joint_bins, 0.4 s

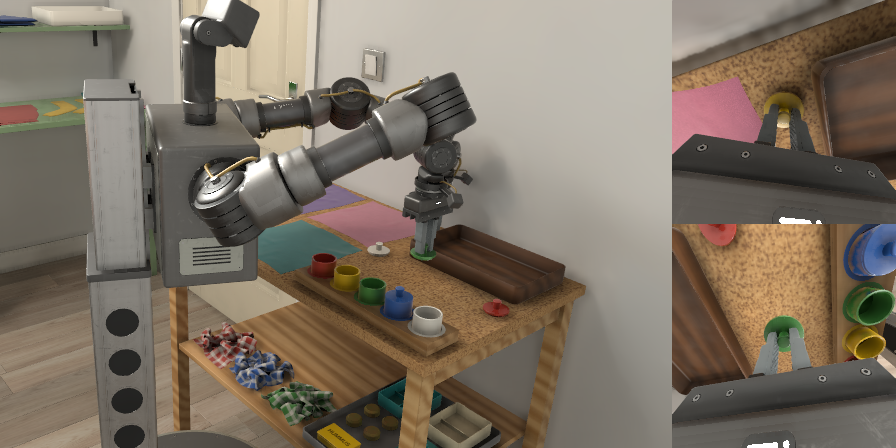R joints 120 13 -114 101 -67 25 -116, 512 -107 111, 0 0 -100, -92 -40 0, 17. L joints 103 2 -131 46 -68 37 130, 682 180 25, 0 0 -100, -11 -99 0, 17. Torso joints 594. Base. Camera -124 -1337 687, 31 88 -36, 95 -31 6

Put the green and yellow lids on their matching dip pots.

134 154 144 200 128 114 175 33 128 128 128 128 128 128 128 32 128 128 128 128
